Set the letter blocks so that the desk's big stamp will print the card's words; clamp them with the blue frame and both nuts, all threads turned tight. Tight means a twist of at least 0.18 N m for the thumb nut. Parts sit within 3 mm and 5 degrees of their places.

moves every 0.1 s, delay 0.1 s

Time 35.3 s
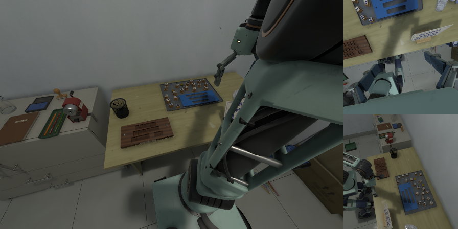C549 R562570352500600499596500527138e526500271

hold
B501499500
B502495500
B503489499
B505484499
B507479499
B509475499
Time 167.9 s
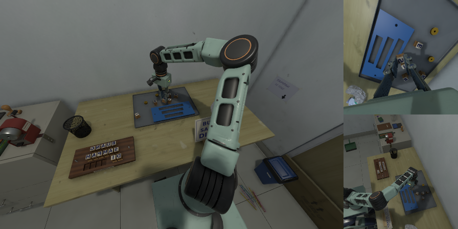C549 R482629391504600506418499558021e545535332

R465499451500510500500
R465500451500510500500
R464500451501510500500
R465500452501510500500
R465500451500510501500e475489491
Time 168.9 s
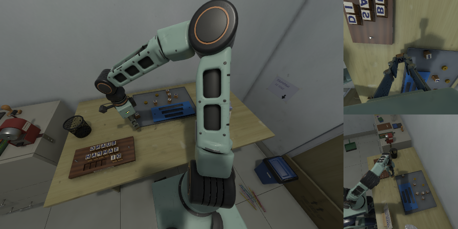C549 R444629338507599509445497584021e515520321

R465500451501510500500e464499490
R465500451501510500500e463501489
R465500451501510501500e462503489
R465500451501510501500e462505488
R467500454501510501500e462507487
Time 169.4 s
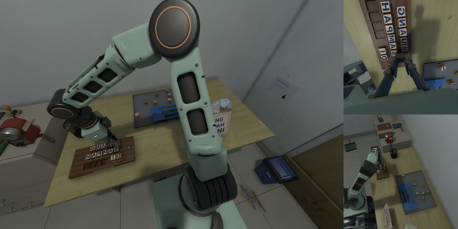C549 R425629311509599510462494592021e494520315

R473501463501508500500
R483502476501505501500
R492502488
hold
R500500500499500500500
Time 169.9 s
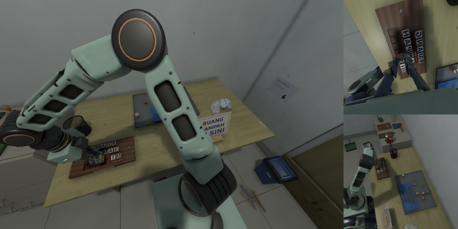C549 R414630297509599511472492596021e484522311

hold
R500501500
R499507501
R499514501
R499516501
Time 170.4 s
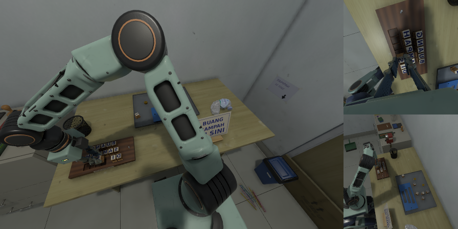C549 R414632297509599510472493596021e483524312

R500514500
R500510500
R500507500
R499504498
R498505497
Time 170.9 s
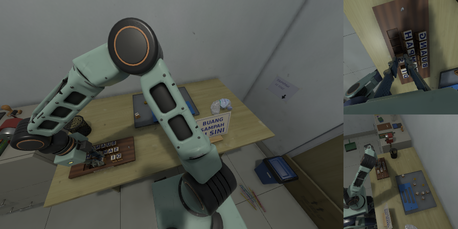C549 R414637297509599511472492596021e481525312

R498506497497500502500
R499507499494500504500
R501506503492500505500
R501505503493500505500
R501505502496500503500
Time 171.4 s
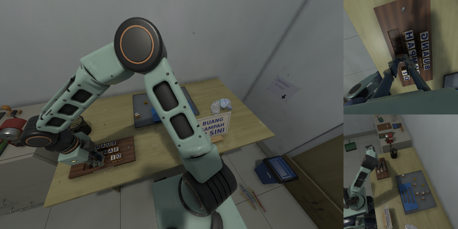C549 R414638297504600502472499596021e486526317

R500504501
hold
hold
R500504500500500500510
R500504500500500500507
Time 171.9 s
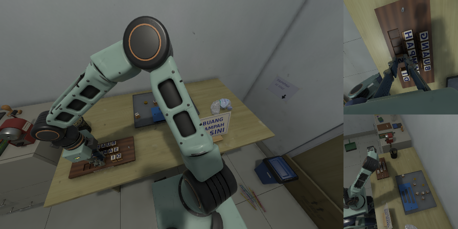C549 R414639297502600500472500596022e487526317

hold
R499499501
R499496501
R500489501
R501485504500502500500e508496501
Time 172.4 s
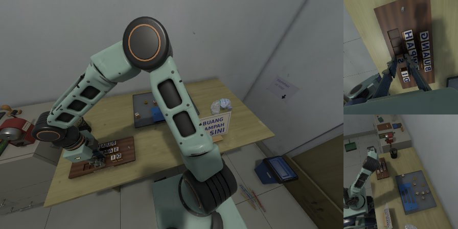C549 R414638297502600500472500596028e488525317

R504485511500506500500
R509490524500511500500
R514494538500517500500
R517498548500522500500
R517500551500524500500
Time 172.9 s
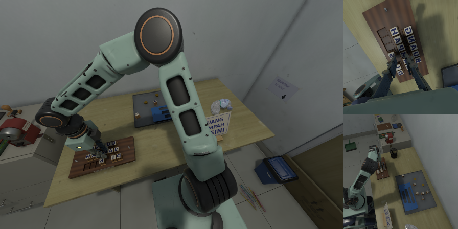C549 R419633310502600500492500600028e496522318

R518500552500524500500
R518500553501524501500e518501508
R519500553501525501500
R519501552501524500500
R518500551501524500500
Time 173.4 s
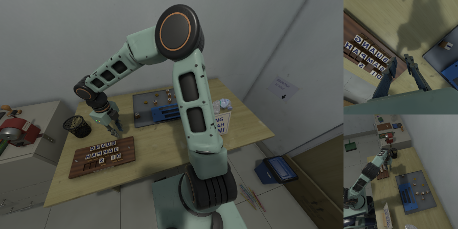C549 R429633338501600499538500593028e505522322

R518500552500524500500
R518500552500524500500
R517502551501523500500
R515503544501521500500e505511512
R512507533501515500500
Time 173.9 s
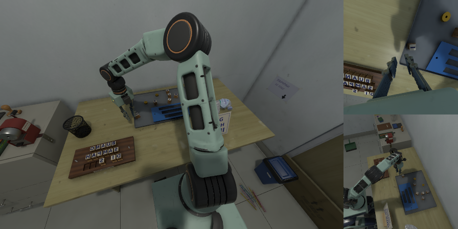C549 R439633366501600499574500568028e509527328

R507507519501509500500
R502504508
hold
hold
hold
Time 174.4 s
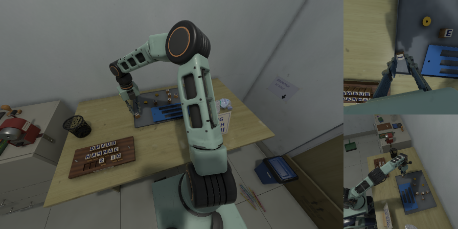C549 R442635373501600499581500558028e509529330

hold
R500506500500500501507
R500512499
R501514499
R500513499
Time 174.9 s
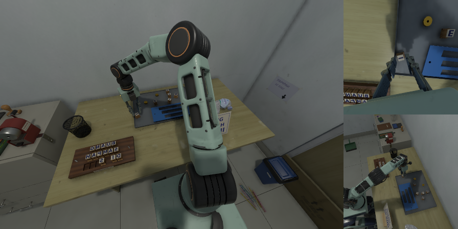C549 R441638373500600500581500559035e509530331

R500510500
R500506501
R500502501
hold
hold
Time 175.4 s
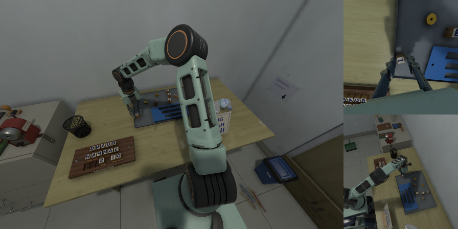C549 R441642373500600500581500559035e508531332

R500500500500500500465
hold
hold
hold
hold
hold
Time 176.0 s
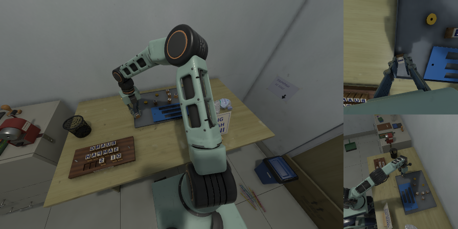C549 R441642373500600500581500559021e508531332

R500496500
R500489500
R500482500
R500478500
R498478495500503500500
R495480487500509499500
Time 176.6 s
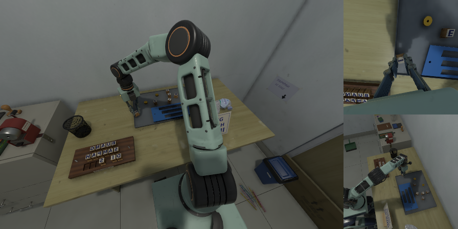C549 R441634373500600500581500558021e509527328

R489485473501518499500
R483492459502529499500e487482476
R479497450502535499500
R477499447502537499500
R477499446502538500500
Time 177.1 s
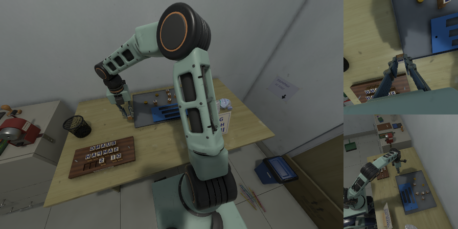C549 R433629353502600502599498515021e501518315

R478500447502538500500
R478500447502538501500
R477500447503538501500
R477499447503539501500
R477500446503539501500
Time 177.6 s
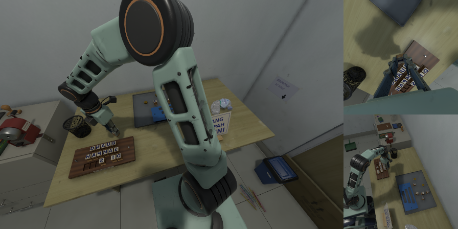C549 R421629325505600506585499447021e490514299

R477500447504538502500e481500478
R478500447504537502500
R481501455503532502500
R487502468502523501500
R492502482501514501500
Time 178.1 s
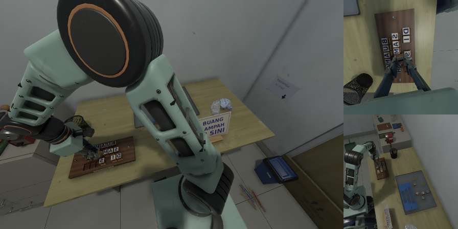C549 R410629299507599510536506407021e480514288

R497501493500506501500
hold
hold
hold
R500508500
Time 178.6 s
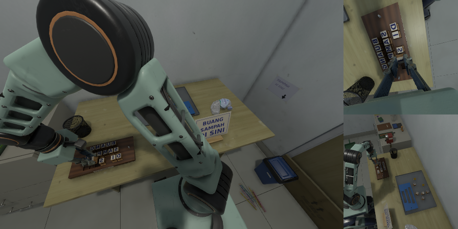C549 R408629296507599509528507404021e479514287

R499516500e491504496
R499517500e490504493
R500513500e492503494
R501510501e494502496
R500507500e496501496
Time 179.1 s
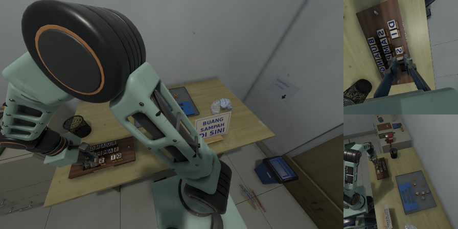C549 R408636296507599509528507404021e475516285

R499503498e496501495
R498501495e497501494
R499503497497500502500e501499498
R500503500495500504500e506497503
R501505502493500505500
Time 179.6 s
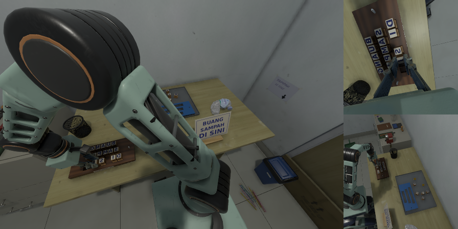C549 R408638295506600507528505404021e475516284

R501504503494500504500
R501502502496500503500
hold
hold
R500500500500500500510
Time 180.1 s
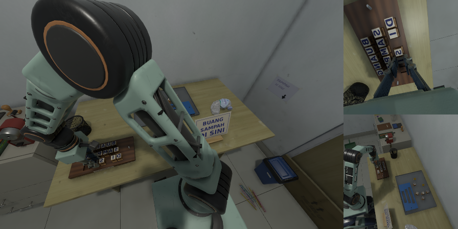C549 R409639296500600500528500404021e478515287

R500500500500500500507
hold
hold
R500499500
R500493500
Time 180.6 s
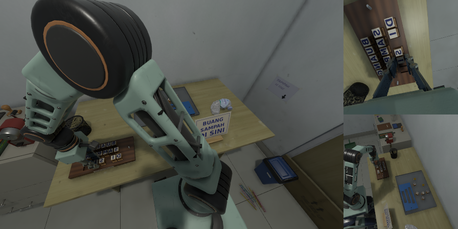C549 R409639296500600500528500404028e478515287

R501486502
R506485508500499500500
R513488517500496500500
R524493532500493500500
R534497544500490500500
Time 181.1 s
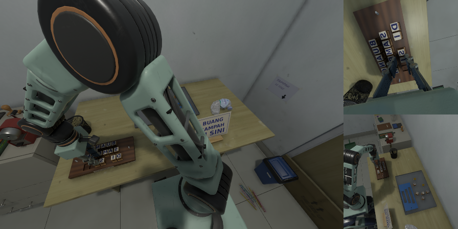C549 R413633301500600500532500405028e485512288

R538499549500489500500
R538500550500488499500
R538500551500488499500
R539500551501488499500
R539500550501488500500
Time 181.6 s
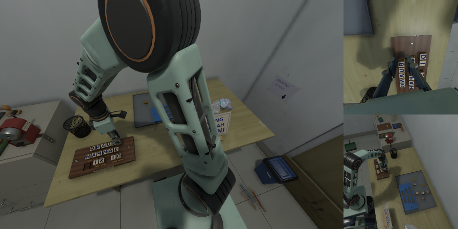C549 R433633328500600499551499414028e496509294

R538500550500489500500
R538500551500489499500
R539500550501488499500
R539500550501488500500
R538500550500488500500
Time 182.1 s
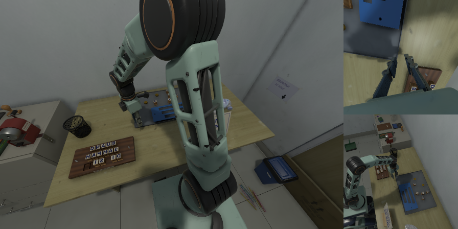C549 R454633354500600499568499427028e504511304

R539501551500488499500e516510525
R539500551501488499500e517511525
R538500551501489500500
R538500550501489500500
R539501550501488500500
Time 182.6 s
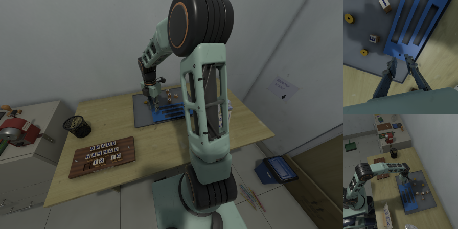C549 R476633382500600499582499443028e512518318

R538500550501488500500
R538500550501489500500
R538500550501489500500
R538501549500488499500
R536502547500489499500
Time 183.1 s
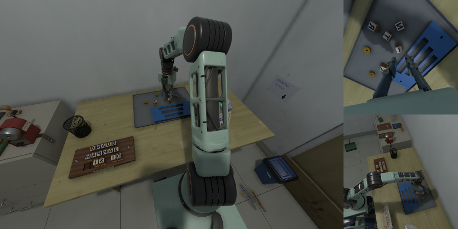C549 R497633409500600499593500462028e521531333

R527506536501492500500
R518508524502495500500
R508505512501497500500
hold
hold
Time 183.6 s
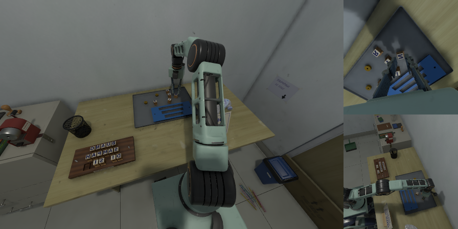C549 R508636423500600499596500473028e524541340

hold
hold
hold
R500506501501500499507
R500513501
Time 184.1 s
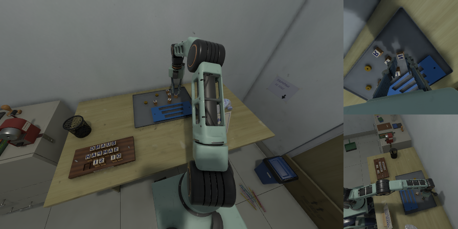C549 R508636423501600500596499473029e524540340

R500515500
R500513500
R500509499
R500506500
hold
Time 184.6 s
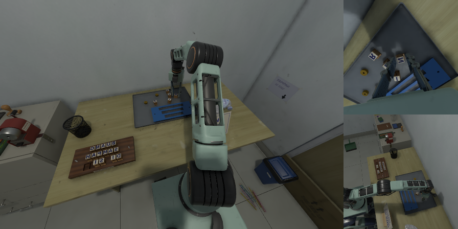C549 R508642423501600500596499473035e523542342

hold
R500500500
hold
R500500500500500500465
hold
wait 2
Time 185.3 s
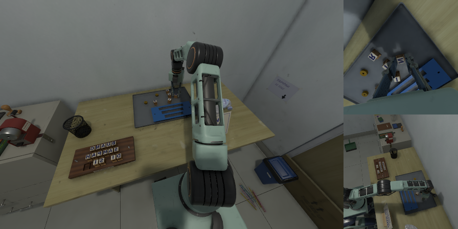C549 R508643423501600500596499473022e523542342

R500499500
R500493500
R500486500
R500479500e504494496
R499477498
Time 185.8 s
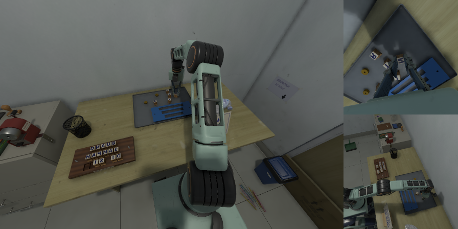C549 R508638423501600500596499473021e524540340

R494478492500502500500
R487482483500504500500
R476489470500507500500
R467495460500509499500
R462498454501510499500
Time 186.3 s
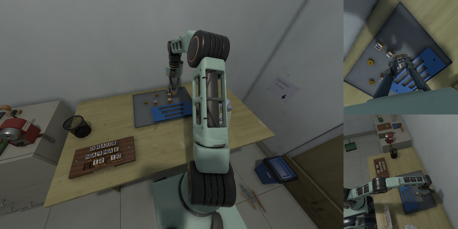C549 R500629413501600501594499466021e520529331

R463499453501510499500
R462500452500511500500
R462500453500511500500
R462500453500511500500
R462500453501510500500
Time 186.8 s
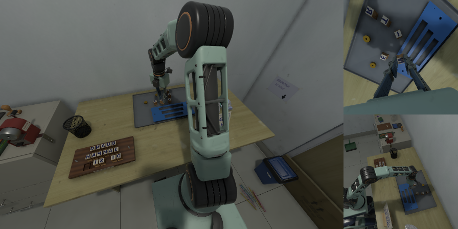C549 R479629388503600503585499448021e511516315

R462501452501510500500
R462500453501511500500
R462500453500511500500
R462500453500511500500
R463500454501511500500
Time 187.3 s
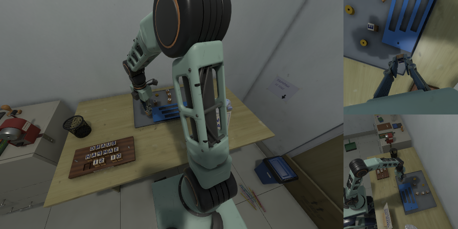C549 R459629363505600505574500432021e503510302

R462500453501511500500e488497485
R462500453501510500500
R462500453501510500500
R462500452501511500500
R462501453501511500500
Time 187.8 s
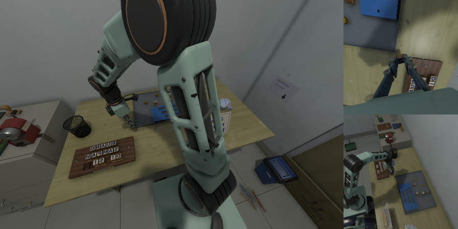C549 R438629338506600507559502419021e495509294

R462501453501511500500
R462500453501511501500
R462500452501511501500
R462500453501511500500
R462501454501510500500
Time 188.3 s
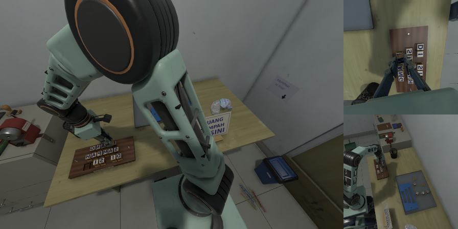C549 R417629312508599508541504409021e482513287

R464501456501510501500
R473502466501508501500
R483503478501505501500
R491502490
hold
